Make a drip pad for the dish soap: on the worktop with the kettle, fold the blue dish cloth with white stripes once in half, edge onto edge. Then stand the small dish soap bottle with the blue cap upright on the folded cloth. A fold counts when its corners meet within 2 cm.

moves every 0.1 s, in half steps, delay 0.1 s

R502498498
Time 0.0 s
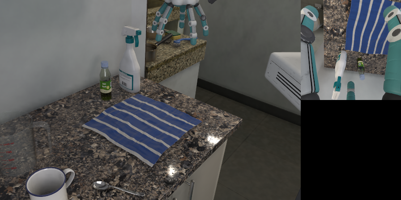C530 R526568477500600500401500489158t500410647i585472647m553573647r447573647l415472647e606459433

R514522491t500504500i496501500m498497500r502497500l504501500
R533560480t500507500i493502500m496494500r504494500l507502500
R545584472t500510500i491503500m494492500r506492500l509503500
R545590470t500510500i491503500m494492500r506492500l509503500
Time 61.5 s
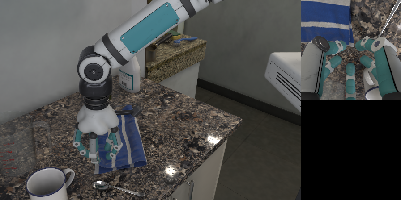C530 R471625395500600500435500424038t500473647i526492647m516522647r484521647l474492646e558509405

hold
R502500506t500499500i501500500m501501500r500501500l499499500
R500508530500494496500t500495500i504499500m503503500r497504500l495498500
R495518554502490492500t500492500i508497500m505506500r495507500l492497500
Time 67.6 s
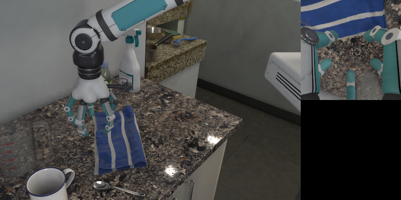C530 R464618418500600500419500441082t500452647i547485647m529540647r471540647l454485647e558508416

R590512531500486502500t500492500i508497500m505506500r495506500l492497500
R588518532500486500500t500490500i510497500m506508500r494508500l490497500
R584522530500488500500t500489500i511496500m506509500r494509500l489497500
R581526526500488500500t500489500i511496500m507509500r493509500l489497500
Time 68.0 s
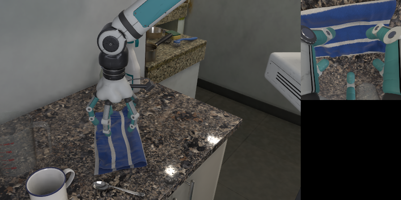C530 R485622425499600500426500433103t500440647i556482647m535548647r465548647l443482647e565494420

R575528522500490498500t500489500i511496500m507510500r493510500l489496500
R565530519500492498500t500490500i510497500m506509500r494509500l490497500
R547536514500492500500
R531538510500494500500
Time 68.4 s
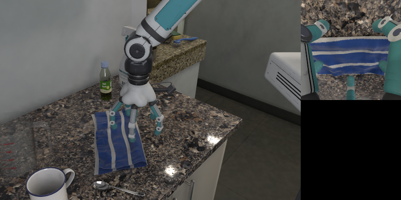C530 R498628429500600500430500429127t500428647i568478647m542558647r458558647l432478647e567490422

R516536505
R506532502
R502524498
R500516498
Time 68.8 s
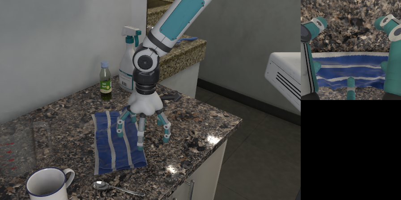C530 R500636430500600500431500427130t500427647i569478647m543559647r457559647l430478647e565494423

R498512498
R496508496
R496506494
R496504496
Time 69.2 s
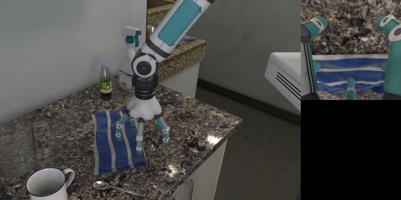C530 R499638429500600500431500427130t500427647i569478647m543559647r457559647l430478647e564497423

R496500496
R496498498
hold
hold
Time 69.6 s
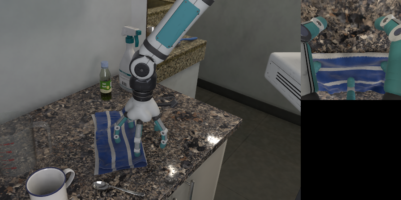C530 R498639429500600500431500427130t500427647i569478647m543559647r457559647l430478647e563497422

hold
R506490502
R512482501
R520484503
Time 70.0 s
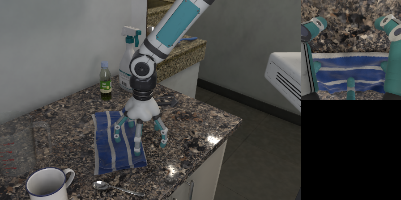C530 R499637429500600500431500427130t500427647i569478647m543559647r457559647l430478647e564496422

R524494505
R518506505
R508512502
R500512500
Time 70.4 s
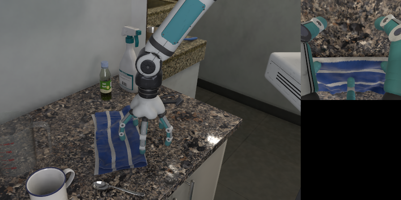C530 R502639430500600500431500427130t500427647i569478647m543559647r457559647l430478647e565495423

R494508498
R494504496
R494500494
R492498494
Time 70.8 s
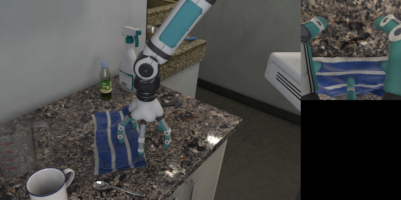C530 R500640429500600500431500427130t500427647i569478647m543559647r457559647l430478647e564496423

R494500496
R498500498
hold
hold
R500498500500498502500
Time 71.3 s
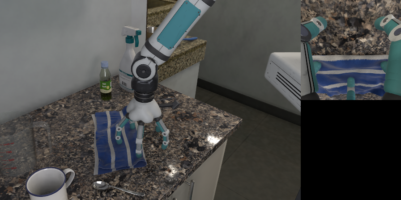C530 R499640429500600500431500427130t500427647i569478647m543559647r457559647l430478647e563497422

R500500498500498504500
R498500496500500504500
R496498494
R496498494
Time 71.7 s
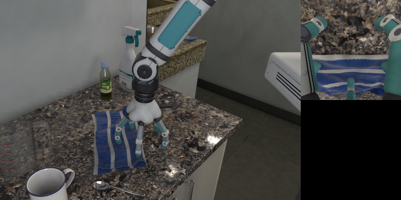C530 R499640428498600500432499427130t500427647i569478647m543559647r457559647l430478647e563497422

R496498496
hold
hold
hold
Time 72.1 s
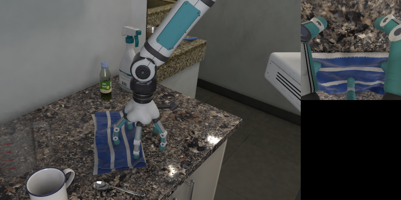C530 R498640428498600500432499427130t500427647i569478647m543559647r457559647l430478647e563497422

R502486500t500504500i498500500m499498500r501498500l503501500
R502474500t500508500i495502500m497495500r503495500l506502500
R498470496500506500500t500510500i492503500m495493500r505493500l509503500
R493472490500510498500t500509500i490503500m494491500r506491500l510503500
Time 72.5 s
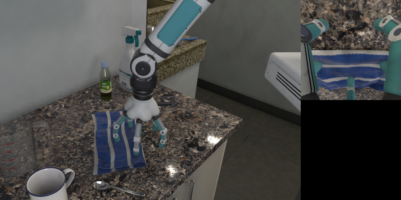C530 R497636427498600500431499428119t500434647i565479647m540555647r460555647l436480647e564495421

R483474481500512498500i490503500m494491500r507491500l511503500
R475478473500514498500t500504500i490503500m494491500r507491500l511503500
R468482468500516498500t500504500i489503500m493491500r507491500l511503500
R462484462500518498500t500506500i489504500m493491500r507491500l511504500
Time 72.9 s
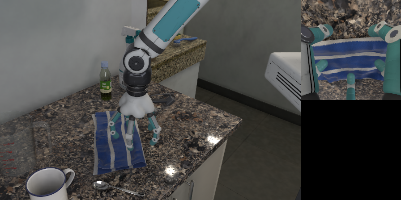C530 R492631422500600500423500436097t500441647i553483647m533544647r468544647l449483647e564495418

R458490456502520496500t500507500i489504500m493491500r507491500l511504500
R456498454502522492500t500508500i489504500m494491500r506491500l505502500
R454502454501522490500t500509500i495502500m497495500r503495500l505502500
R456504460503522488500t500510500i496501500m497497500r502497500l504501500
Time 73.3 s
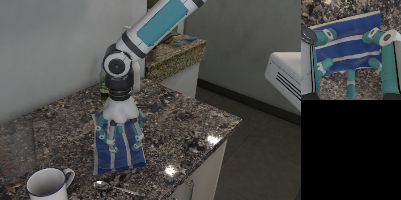C530 R482631412506600501414505449074t500450647i541487647m525535647r475534647l458486647e559505413

R462510466503522488500t500506500
R469514474503520490500t500503499i498500499m499499499l501500499
R481520483502512496500t500505498i493502498m496494498r504494498l507502498
R492524492500506500500t500503500i499500500m500499500r500499500l501500500
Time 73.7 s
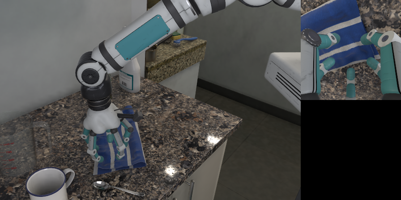C530 R475635406513599503409513462063t500459646i536488646m522531646r477531646l463488646e555519410

R500516500
R502504502m502502501
hold
Ri501500500r500501500l499500500
hold
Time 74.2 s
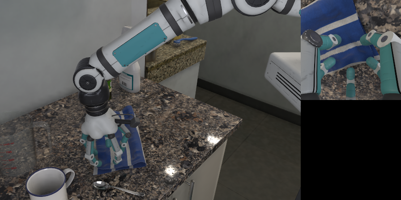C530 R474636406513599502408513462065t500459647i538487647m524532647r476533647l462487647e554521410

R500506502
R500514502
R502516502
R502512502
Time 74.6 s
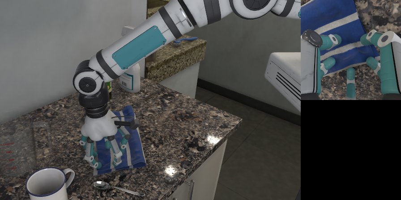C530 R474639406513599502408513462065t500459647i539487647m524532647r476533647l461488647e554524410

hold
Rm500501500
hold
Rr499501500
R504500500t500499500i501500500m500502500r498502500l499500500
R506500500t500495500i505499500m503506500r496505500l495498500
R508500498502502500500t500492500i508497500m506510500r493509500l492497500
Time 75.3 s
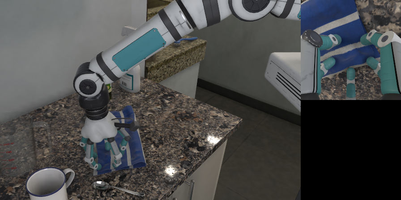C530 R474640406513599502408513462066t500459647i539487647m524533646r476533646l461487647e554524410

R510500497502504500500t500492500i508497500m508512500r492511500l492497500
R510500497m508511500r492510500
R508500498500502500500r493508500
R508500498m505506500
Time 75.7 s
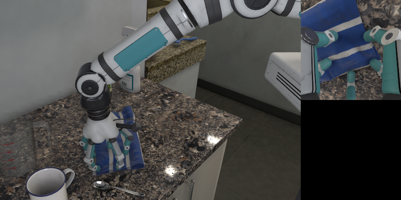C530 R475639406513599503408513464086t500450647i547485647m529542646r471542646l453484647e554522409

R508500498500502500500r495504501
Rm503502501r496502501
R506500500502502498500m503500501r497501501
Rm502499501r498500501
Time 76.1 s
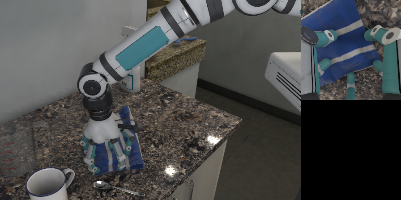C530 R476639405512599502407512465091t500450647i548484647m532546646r468545646l452484647e554521409

R504502500m501498501r499499501
Rm501497501r499498501
R504500500m500497501r500498501
R504492502m500497501
R504480502500500500500r500498500
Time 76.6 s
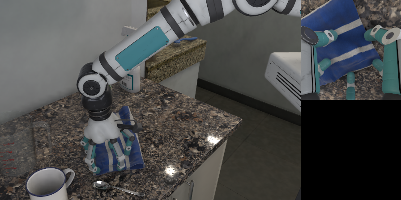C530 R476639405513599503407513466088t500450647i548484647m532542647r468543647l452484647e554521409

R500470502498496504500m499498500r501498500
R496466504497490510500m498499499r502499499
R487464513497486514500r502499499
R477458521497482516500
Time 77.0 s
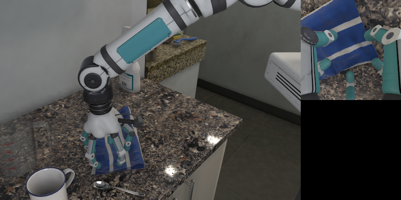C530 R474632406506600502409506460085t500450647i548484647m530541647r470541647l452484647e556513410

R469452530497480512500
R466446536498480506500
R464444542498480502500
R466446544500482502500
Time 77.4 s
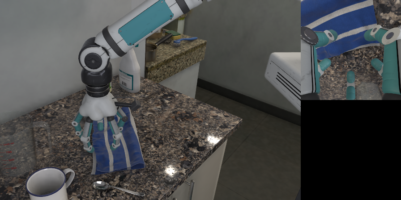C530 R466621414500600500416500446085t500450647i548484647m530541646r470541646l452484647e557510414

R481466529500488500500
R497488510500496500500
R502498500
hold
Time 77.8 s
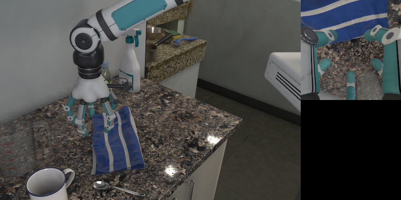C530 R464617418500600500419500442085t500450647i548484647m530541646r470541646l452484647e557511416

R502494506t500502500i498501500m499499500r501499500l502501500
R502470536502500504500t500504500i496501500m497496500r503496500l504502500
R501444568504498508500t500508498i489504498m493491498r507491498l511504498
R502430586506498508500t500501500i499500500m499500500r501500500l501500500
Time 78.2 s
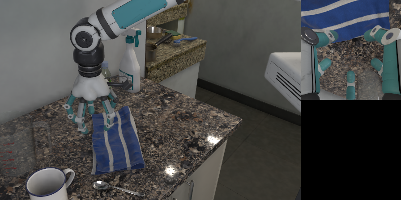C530 R463613423498600501419499442079t500453647i545485647m528538646r472539646l455486647e559506419

R503436592506498508500t500501500i499501500m499500500r501500500l501500500
R501442594506500508500t500499501i503499501m501502501r499502501l497499501
R499450598506500508500i501500500
R501458600506498508500l499500500
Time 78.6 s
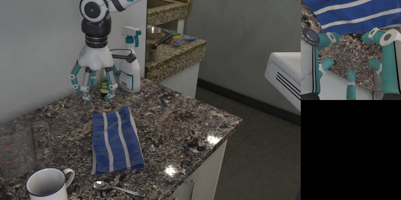C530 R463600443492600506419497441075t500455647i543486647m527537646r473537646l457486646e563499427

R501466602506498508500
R501472602506498508500
R499476600506498508500
R499480598504500508500
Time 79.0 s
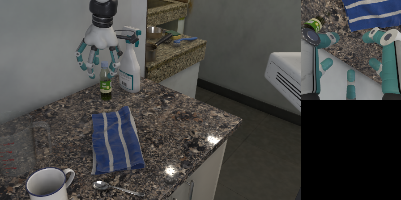C530 R462593465486599510421495439076t500455647i543486647m527537647r473537646l456486646e565499436

R501484596504500508500
R501488594506498508500
R500492586506498508500
R503496552
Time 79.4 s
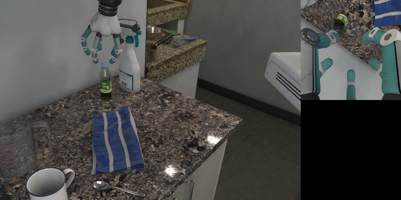C530 R461591489480597513422493438076t500455647i543486647m527537647r473537646l456486646e566503444

R503496516
hold
hold
hold
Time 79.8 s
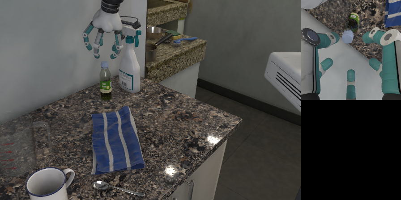C530 R461590491480597514422492438075t500455647i543486647m527537647r473537646l456486646e566503445

hold
R504498496
hold
R504496496
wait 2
R505518512
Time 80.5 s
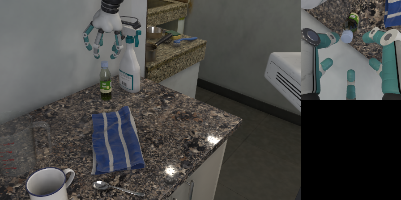C530 R461590491480597514422493438075t500455647i543486647m527537647r473537646l456486646e566503445

R503540524
R503554522
R503554512
R504556502
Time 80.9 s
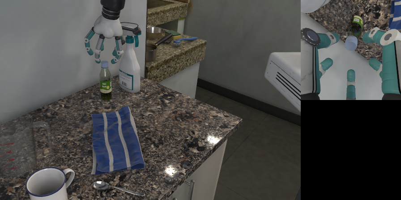C530 R461601495480597514422493438075t500455647i543486647m527537647r473537646l456486646e564510448

R504558498
R502558498
R502556498
R504550498
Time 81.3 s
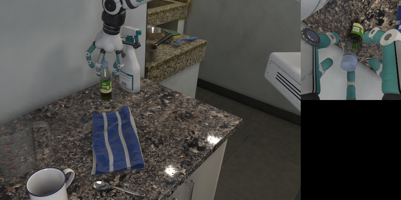C530 R461613495480597514422493438075t500455647i543486647m527537647r473537646l456486646e562517449

R504538498
R504518498
R504504498
hold
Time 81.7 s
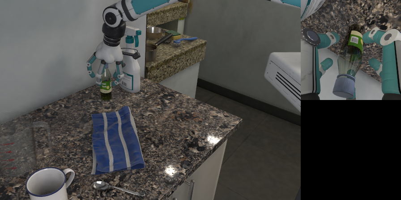C530 R462620495480597514422493438075t500455647i543486647m527537647r473537646l456486646e562520449

hold
Rt500504500i497501500m498497500r502497500l503501500
Rt500506500i495501500m497496500r502496500l504501500
Rt500506500m497496500r502496500l504501500
Rt500506500i495501500m497496500r502496500l504501500
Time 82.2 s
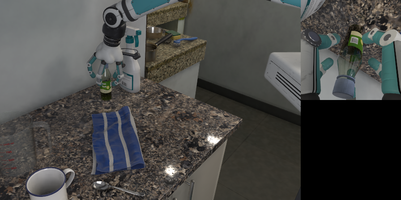C530 R462620495480597514422493438067t500460647i540487647m524534647r475534646l460487646e562520449

Rt500506500i495502500m497496500r503496500l504501500
Rt500506500m497496500l504501500
Rt500506500i495502500m497496500r503496500l504501500
Rt500506500i495501500m497496500r503496500l504501500
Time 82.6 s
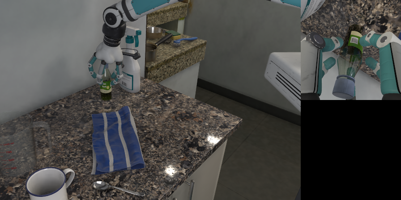C530 R462620495480597514422493438056t500467647i535489647m521530647r478530646l463488646e562520449

Rt500506500i495501500m497496500l504501500
Rt500506500i495502500m497496500r503496500l504501500
Rt500506500i495502500m497496500r503496500l504502500
Rt500506500i495502500m497496500l504502500
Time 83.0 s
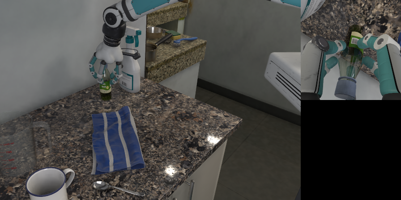C530 R462620495480597514422493438044t500474647i529490647m518525647r481526647l468489646e562520449

Rt500500499i495502500m500499500r500501500l504502500
Ri495502500l504501500
Ri500500499l504501501
Rl502500500
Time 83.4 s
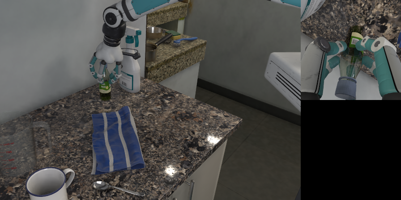C530 R462620495480597514422493438044t500474647i526492647m518525647r480527647l472491647e562520449

Rt500506498i491503496m495492497r506492497l507502497
Rt500511495i484505493m491487493r509487494l513504493
Rt500511495i483505493m490486493r509487494l514504493
Ri485505493
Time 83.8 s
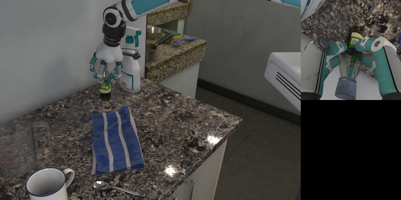C530 R462620495480597514422493438040t500476646i524492646m517523646r482525646l474492646e562520449

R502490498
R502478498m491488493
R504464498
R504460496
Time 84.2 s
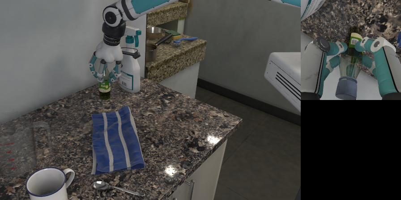C530 R461617495480597514422493438039t500476646i524492646m517522646r482524646l474492646e562518449

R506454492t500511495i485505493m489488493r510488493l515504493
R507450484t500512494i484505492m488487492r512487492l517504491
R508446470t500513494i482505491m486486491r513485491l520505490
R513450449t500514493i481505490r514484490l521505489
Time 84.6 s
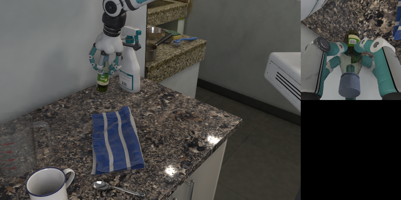C530 R462607492480597514422492438038t500477646i522493645m517522646r481524646l473492646e564509447

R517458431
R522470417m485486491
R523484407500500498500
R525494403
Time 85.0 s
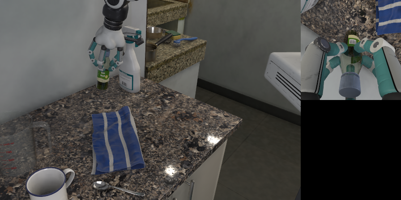C530 R466600475480597514422493438038t500477646i522493645m517522646r481524646l473492646e567496438

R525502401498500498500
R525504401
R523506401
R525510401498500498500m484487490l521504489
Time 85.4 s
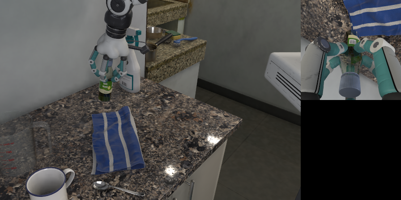C530 R471602454481597513422493438038t500477646i522493645m517522646r481524646l473492646e570488428

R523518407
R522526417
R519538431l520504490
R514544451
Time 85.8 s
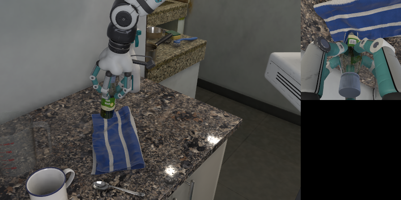C530 R475608436481597513422493438038t500477646i522493645m516522646r481524646l473492646e570487421

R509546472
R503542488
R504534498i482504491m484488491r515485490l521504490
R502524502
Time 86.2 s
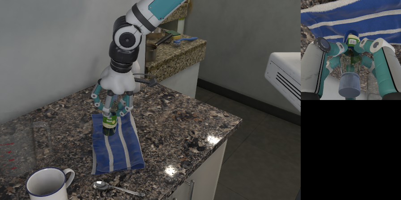C530 R476618432482598513421493438038t500477646i522493645m516522646r481524646l473492646e567491419

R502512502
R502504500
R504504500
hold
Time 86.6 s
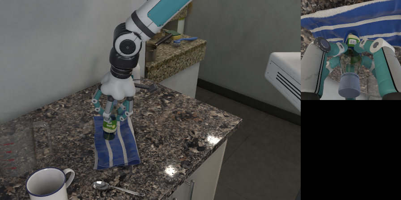C530 R476619432481597513422493438038t500477645i522493645m516522646r481524646l473492646e566492419

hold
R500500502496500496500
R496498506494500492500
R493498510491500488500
